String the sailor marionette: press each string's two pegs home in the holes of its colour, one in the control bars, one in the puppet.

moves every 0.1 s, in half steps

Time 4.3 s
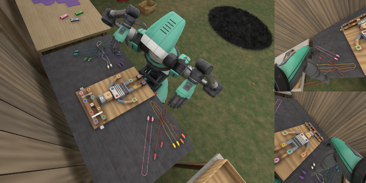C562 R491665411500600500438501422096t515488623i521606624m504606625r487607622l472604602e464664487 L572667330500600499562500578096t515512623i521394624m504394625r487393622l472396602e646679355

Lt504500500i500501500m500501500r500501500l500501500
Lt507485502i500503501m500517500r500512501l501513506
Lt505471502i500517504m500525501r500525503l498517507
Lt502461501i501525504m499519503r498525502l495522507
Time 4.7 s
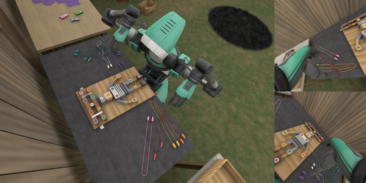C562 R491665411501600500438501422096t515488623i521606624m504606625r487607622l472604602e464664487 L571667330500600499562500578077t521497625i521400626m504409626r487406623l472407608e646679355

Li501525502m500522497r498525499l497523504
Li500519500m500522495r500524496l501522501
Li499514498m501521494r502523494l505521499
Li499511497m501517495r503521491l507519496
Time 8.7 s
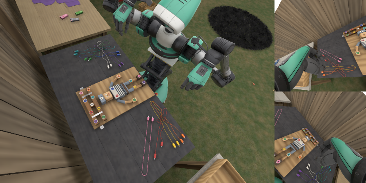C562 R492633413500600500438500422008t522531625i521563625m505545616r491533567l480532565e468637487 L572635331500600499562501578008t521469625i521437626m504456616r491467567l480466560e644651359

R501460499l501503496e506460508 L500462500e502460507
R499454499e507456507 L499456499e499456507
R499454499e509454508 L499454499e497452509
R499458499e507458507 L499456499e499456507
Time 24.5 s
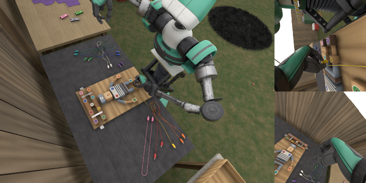C562 R470606397500600500416501445008t522531625i521563625m505545616r491532567l480534561e477609477 L520715378431571517476500403002t522465625i522441626m505455616r491467567l480466560e609648303

hold
L504502498
L508504496t498499499i499503499
L509506497t498498498i499505498
L506504499i499507498
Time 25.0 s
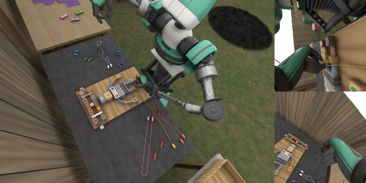C562 R470606397500600500416501445008t522531625i521563625m505545616r491532567l480534561e477609477 L521716378431571517476500403003t521466625i521442626m505455616r491467567l480466560e610648303

Lt501495498i499507498
Lt502492498
Lt502491499i500506498
L500500500
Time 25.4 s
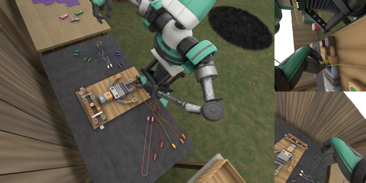C562 R470606397501600500416501445008t522531625i521563625m505545616r491532567l480534561e477609477 L522716378431571517476500403002t522466625i520442626m505455616r491467567l480466560e610648303

hold
hold
hold
L502502501
L502506501
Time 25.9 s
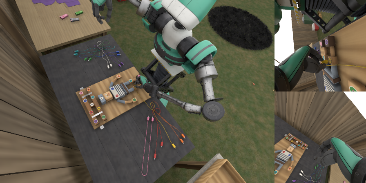C562 R470606397500600500416501445008t522531625i521563625m505545616r491532567l480534561e477609477 L522717378431571517476500403002t522466625i521442626m505455616r491467567l480466560e610648303

L502508501
L502510501
L504512501
L507514500
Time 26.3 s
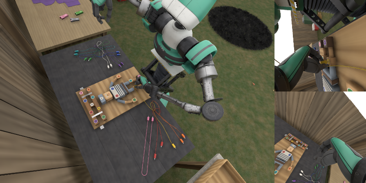C562 R470606397500600500416501445008t522531625i521563625m505545616r491532567l480534561e477609477 L522718378431571517476500403002t522466625i521442626m505455616r491467567l480466560e610649303

hold
L504506501
hold
hold
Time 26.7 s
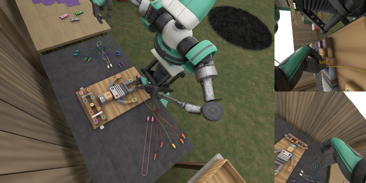C562 R470606397500600500416501445008t522531625i521563625m505545616r491532567l480534561e477609477 L523719378431570517476500403002t522466626i521442626m505456615r491467567l480466560e611649303

Lt500497499i500501500
Lt503506499i500496500
Lt506504498i499496500m500499502
Lt507504498i499496500
L500502500t501506500i500497500
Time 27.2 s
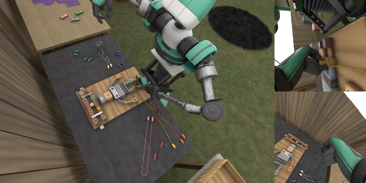C562 R470606397500600500416501445008t522531625i521563625m505545616r491532567l480534561e477609477 L523719378431571517476500403008t527470624i520438626m505457615r491467567l480466560e611649303

Lt497504501m500497503
Lt496502501m500495504
Lm500494505
Lm500493505
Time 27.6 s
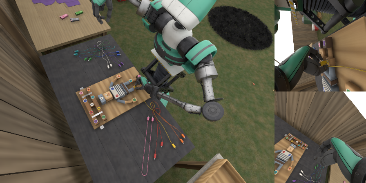C562 R470606397500600500416500445008t522531625i521563625m505545616r491532567l480534561e477609477 L523719378431570517476500403013t524474625i521437626m505456616r491467567l480466560e611649303

Li500501500
Lm499494503
Lm499495503
Lm499497502
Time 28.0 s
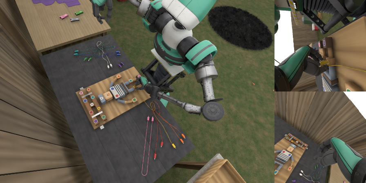C562 R470606397500600500416501445008t522531625i521563625m505545616r491532567l480534561e477609477 L523719378431570517476500403014t524474625i520438626m505454617r491467567l480466560e611649303

Lm500499502
Lm500501501
L500508500m501503501
L501510498m501503500
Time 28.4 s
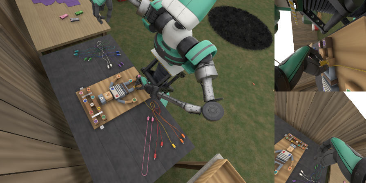C562 R470606397500600500416501445008t522531625i521563625m505545616r491532567l480534561e477609477 L523719378431570517476500403012t524474625i520438626m505457616r491467567l480466560e611649303

L501512498
L500512500m500495504
L498514499m501488507
L498514499m500483510
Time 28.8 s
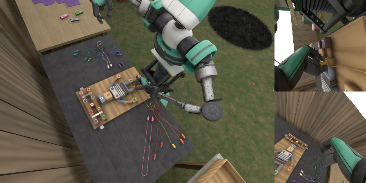C562 R470606397500600500416500445008t522531625i521563625m505545616r491532567l480534561e477609477 L523720378431570517476499403009t524474625i521438626m505463612r491467567l480466560e610650303

L500518500m498481511
L501520503m496480513
L501522503m494480512
L498520503m496484509
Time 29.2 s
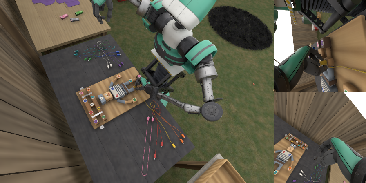C562 R470606397500600500416500445008t522531625i521563625m505545616r491532567l480534561e477609477 L523721378430570517476499403013t524474625i521438626m504454615r491467567l480466560e610651303

Lm499487509
L501514503m501490508
L504494498m501494507
L507476493m501497506
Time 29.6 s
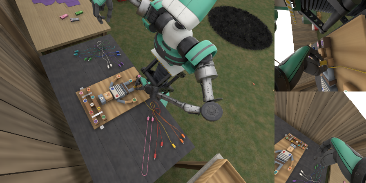C562 R470607397500600500416500445008t522531625i521563625m505545616r491532567l480534561e477609477 L523721378431570517476499403014t524474625i521438626m505453616r491467567l480466560e611650303

L506476494m501500504
L502486497t499498500i500499500m500504499
Lm499504497
L500498500t499498500m499503497
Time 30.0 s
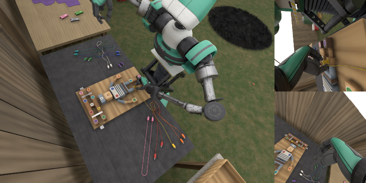C562 R470606397500600500416500445008t522531625i521563625m505545616r491532567l480534561e477609477 L523718377431571517476500403012t523473625i521437626m505454618r491467567l480466560e612649303

Lm500501498
L508490498t499498500
L524476497499502497500t499498500
L541462481498506489500t499498500e545470501
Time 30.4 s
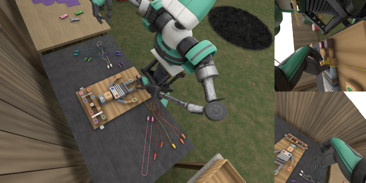C562 R469607397501600500416501445008t522531625i521563625m505545616r491532567l480534561e477609477 L525716377432571517476500403010t522471625i521437626m505455616r491467567l480466560e615648303

L556458458494512477500e550462504
L567464431490516465500
L575478415487522458500
L579490406485524454500
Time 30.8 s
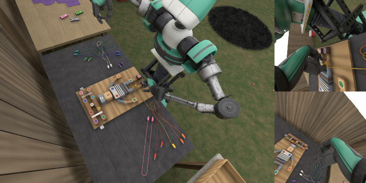C562 R470606397500600500416500445008t522531625i521563625m505545616r491532567l480534561e477609477 L536710367446582518468500405009t522470625i521437626m505455616r491467567l480466560e625642305

L581494402482524455500
L583496404478524454500
L584496405476524453500
L583498406475524455500
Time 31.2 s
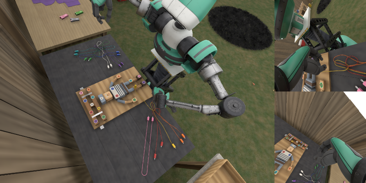C562 R470606397501600500416501445008t522531625i521563625m505545616r491532567l480534561e477609477 L554709348475596513452500412009t522470625i521437626m505455616r491467567l480466560e628640306

L582498405474524456500
L582504405471524457500e501494498
L583512406468524457500e498496499
L583524411467524459500e498500499
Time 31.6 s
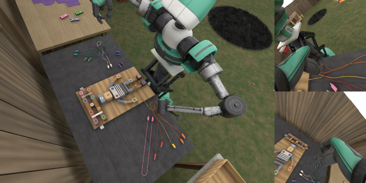C562 R470606397500600500416501445008t522531625i521563625m505545616r491532567l480534561e477609477 L573710327507600494437500422009t522470625i521437626m505455616r491467567l480466560e629639306

L582536412466524461500
L579548416465524462500
L578556417462524463500
L571556425463524469500
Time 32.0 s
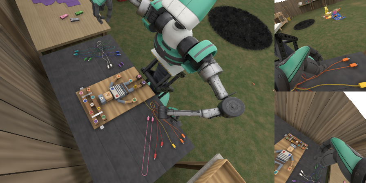C562 R470606397500600500416500445008t522531625i521563625m505545616r491532567l480534561e477609477 L587718311526593472427500432009t522470625i521437626m505455616r491467567l480466560e629641306

L563548434467520474500
L550538449476514482500
L536528464486510488500
L523518477492506494500
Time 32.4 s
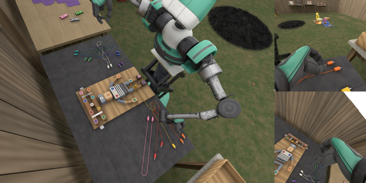C562 R470606397500600500416501445008t522531625i521563625m505545616r491532567l480534561e477609477 L600727297535580451419500442009t522470625i521437626m505455616r491467567l480466560e628644306

hold
L504502498
hold
hold
L508516491
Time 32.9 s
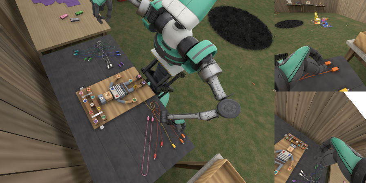C562 R470606397500600500416501445008t522531625i521563625m505545616r491532567l480534561e477609477 L601728296535579449418500443009t522470625i521437626m505455616r491467567l480466560e628644306

L515530481500502500500
L517536478
L512528482
L508518488
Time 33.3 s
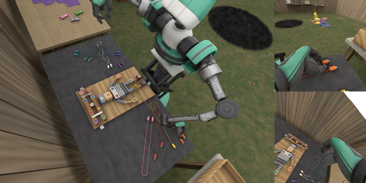C562 R470606397500600500416501445008t522531625i521563625m505545616r491532567l480534561e477609477 L604733293535579449418500443009t522470625i521437626m505455616r491467567l480466560e627645306

L504510493e492496497
hold
hold
Lm500499502
Lm500498502
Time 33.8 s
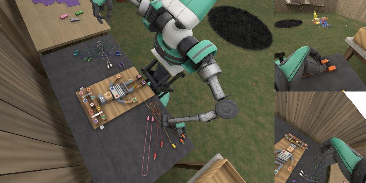C562 R470606397500600500416500445008t522531625i521563625m505545616r491532567l480534561e477609477 L605735291535579449418500443008t522470625i521437626m505456615r491467567l480466560e626644306

Lm500498503
Lt500494500i501504500m500497503
hold
Li500504500m499496503
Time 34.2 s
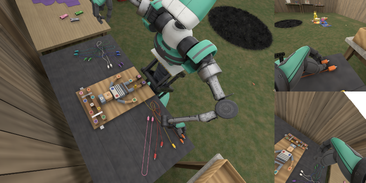C562 R470606397501600500416501445008t522531625i521563625m505545616r491532567l480534561e477609477 L604735291535579449418500443003t522466625i521439626m505456616r491467567l480466560e626644306

Li500505500
L501504498t499497499m499496503
Lt499496499i499506498
Lt500495499i499507498
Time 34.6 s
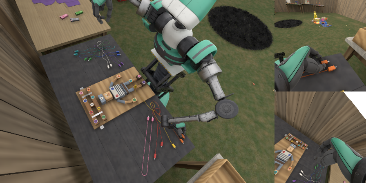C562 R470606397500600500416500445008t522531625i521563625m505545616r491532567l480534561e477609477 L605735291535579449418500443002t521466625i521441626m505456616r491467567l480466560e627644306

Lt502494499
Lt502492498i499507497
Li499506498
hold
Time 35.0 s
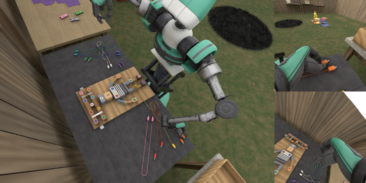C562 R470606397500600500416500445008t522531625i521563625m505545616r491532567l480534561e477609477 L605735291535579449418500443001t521465625i520441626m505456616r491467567l480466560e627644306

hold
L496482502502500501500
L493458507503500502500
L477432521510498507500t499500500i501503499
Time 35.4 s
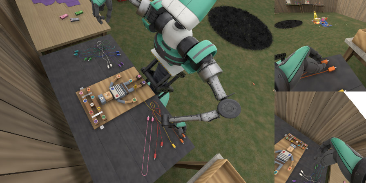C562 R470607397501600500416501445008t522531625i521563625m505545616r491532567l480534561e477609477 L603730292534580450417500443003t522465625i520441626m504452619r491467567l480466560e629643306

L460420538517498511500
L439420556523498515500t499499499i501504499
L427430567524498518500t501497498i501505498
L416450576526498519500t502495498
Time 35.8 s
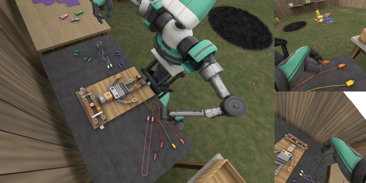C562 R470606397500600500416500445008t522531625i521563625m505545616r491532567l480534561e477609477 L591715304525590463418499442005t521467625i522442626m504452619r491467567l480466560e632641307

L410468582528498519500t502493498i500506498
L405486586528498519500
L405494586528498519500e431492481
L406498589527498520500
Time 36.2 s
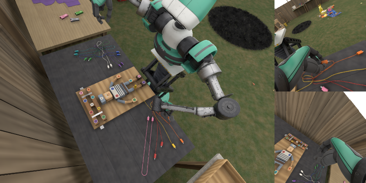C562 R470607397500600500416501445008t522531625i521563625m505545616r491532567l480534561e477609477 L573713321514597481419500442004t522466624i523442626m504452619r491467567l480466560e621640304

L407498587529496521500
L406500589529496521500
L407500587529498521500
L406500589529498521500
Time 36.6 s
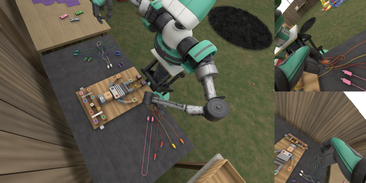C562 R470606397500600500416500445008t522531625i521563625m505545616r491532567l480534561e477609477 L554712339500600500420500440004t522466624i523442626m504452619r491467567l480466560e608640302

L406500589529498521500e431510503
L406502589528496523500e432510505
L407500587528496523500e434514509
L407502587528496523500e437522511
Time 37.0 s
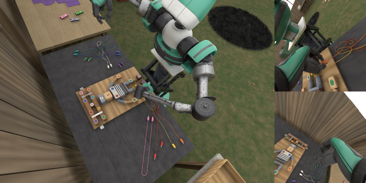C562 R470607397500600500416501445008t522531625i521563625m505545616r491532567l480534561e477609477 L535712357487597518421500439004t522466624i523442626m504452619r491467567l480466560e594643303

L407500587528498523500e434524516
L406502589526498522500e434530521
L407502590526498522500e435534526
L407502590528496523500e437536530
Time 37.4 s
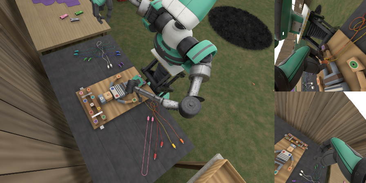C562 R470606397500600500416501445008t522531625i521563625m505545616r491532567l480534561e477609477 L517712375473590534422500438004t522466624i523442626m504452619r491467567l480466560e581648307

L407504590528496523500e439538534
L407506587528496523500e439542539
L409508586526498522500e441544545
L421512577523498520500e449542545
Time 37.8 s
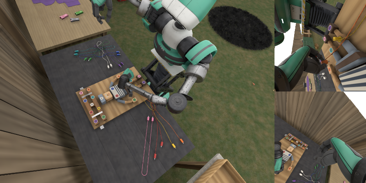C562 R470606397500600500416501445008t522531625i521563625m505545616r491532567l480534561e477609477 L498713393461578549423501437004t522466624i523442626m504452619r491467567l480466560e568656315

L434516564518498517500e458538542
L452516547512498510500e471530533
L466516533507498507500e478520526
L483514518
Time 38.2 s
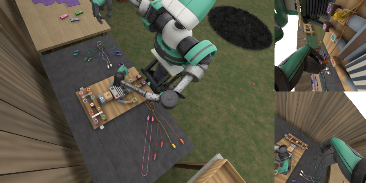C562 R470606397500600500416501445008t522531625i521563625m505545616r491532567l480534561e477609477 L489716401455571554423500436004t522466624i523442626m504452619r491467567l480466560e561662322

L494516506
hold
L500504500
hold
hold
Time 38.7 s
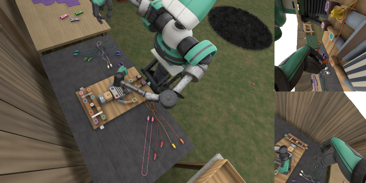C562 R470606397500600500416501445008t522531625i521563625m505545616r491532567l480534561e477609477 L489718402455571554423500436004t522466624i523442626m504452619r491467567l480466560e561663323

Lt499498500i498502499m501504497
Lt498497501i498504499
Lt498495500i498506498
Lt500493500i498507498
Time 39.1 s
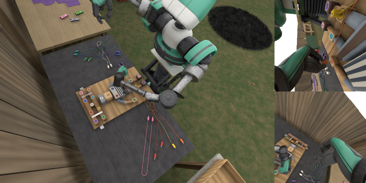C562 R470606397500600500416501445008t522531625i521563625m505545616r491532567l480534561e477609477 L489718402455571554423500436002t520466626i521442626m505456616r491467567l480466560e561663323

Lt502492498i499508497
Lt502490497
hold
hold
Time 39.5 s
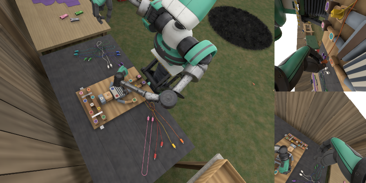C562 R470606397500600500416501445008t522531625i521563625m505545616r491532567l480534561e477609477 L489718402455571554423500436001t522465626i520442626m505456616r491467567l480466560e561663323

hold
L496502495
L494504491
L494506491
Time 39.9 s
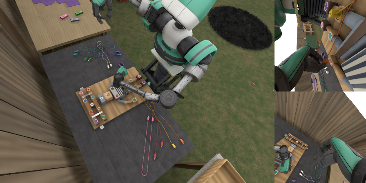C562 R470606397500600500416501445008t522531625i521563625m505545616r491532567l480534561e477609477 L488718401455571554423500436001t522465626i520441626m505456616r491467567l480466560e560663323

L496506495
hold
hold
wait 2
L499500502
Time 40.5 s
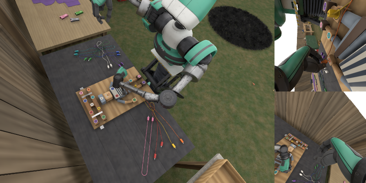C562 R470606397500600500416501445008t522531625i521563625m505545616r491532567l480534561e477609477 L488719400455571554423500436001t522465626i520441626m505456616r491467567l480466560e560664324

L499504502
L500506500
L500508500
L502510501
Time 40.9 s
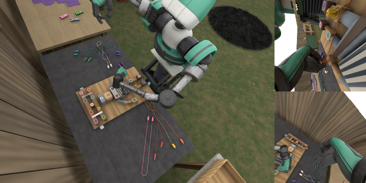C562 R470606397500600500416501445008t522531625i521563625m505545616r491532567l480534561e477609477 L487720400455571554423500436001t522465626i520441626m505456616r491467567l480466560e560664324

L506510499t499499499i502502500
L509512497t498499498i501504499
Li501505498
L504504501t501496497i500507498m500499501
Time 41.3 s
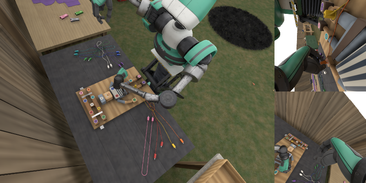C562 R470606397500600500416501445008t522531625i521563625m505545616r491532567l480534561e477609477 L488722400455571554423500436003t520467625i521442626m505457614r491467567l480466560e561665324

Lt502493497i500507498
Lt502490498
hold
Lt500503501i500496500
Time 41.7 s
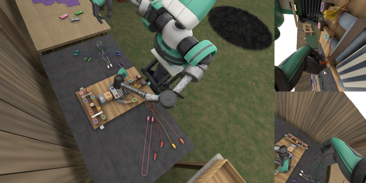C562 R470606397500600500416501445008t522531625i521563625m505545616r491532567l480534561e477609477 L489721400455571554423500436002t521467625i522443626m505457614r491467567l480466560e561665324

Lt500507501
Lt500510501i499496500
Lt500505500i500496500
Lt500498500
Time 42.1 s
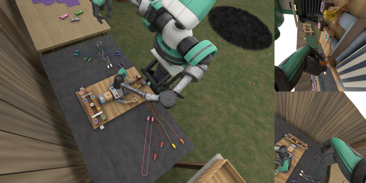C562 R470606397500600500416501445008t522531625i521563625m505545616r491532567l480534561e477609477 L489722400455571554423500436012t521475626i521438626m505457614r491467567l480466560e561665324

Lt500495499i500499500
hold
hold
Lt500499500
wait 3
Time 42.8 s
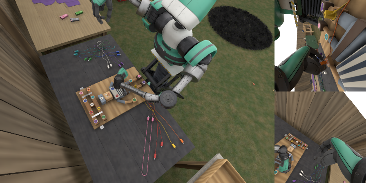C562 R470606397500600500416501445008t522531625i521563625m505545616r491532567l480534561e477609477 L489722400455571554423500436008t521470625i521437626m505457614r491467567l480466560e561665324

L502506501
L503508502
L502512504m500497502
L502514504t500499500m499494505
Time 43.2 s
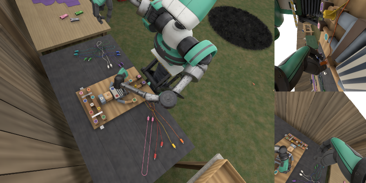C562 R470606397500600500416500445008t522531625i521563625m505545616r491532567l480534561e477609477 L489722401454570554423500436007t521470625i521437626m505459612r491467567l480466560e561665324

L502516501m498490508
L502516501t500498499m497487510
L502518501m498487510
L501516503m500488509
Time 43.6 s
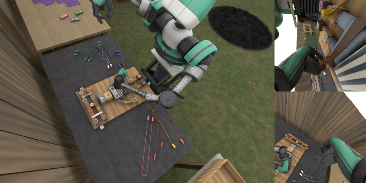C562 R470606397500600500416500445008t522531625i521563625m505545616r491532567l480534561e477609477 L489723401454570554423499436007t522468624i521437626m504455616r491467567l480466560e561666324

L502520504t500501501m502489509
L503522507t500501501m502490508
Lm503491508
L500518500m501489508
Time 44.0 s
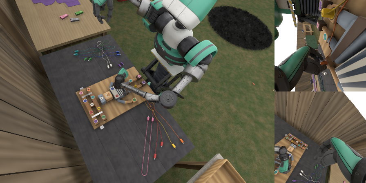C562 R470606397500600500416500445008t522531625i521563625m505545616r491532567l480534561e477609477 L489723402454570555423499436008t522470625i521437626m505457615r491467567l480466560e561666324

L500498493t500499499m500487509e498490496
L499480487t500498499m498486510e500482488
L499478490m497487508e501484491
Lm498500499
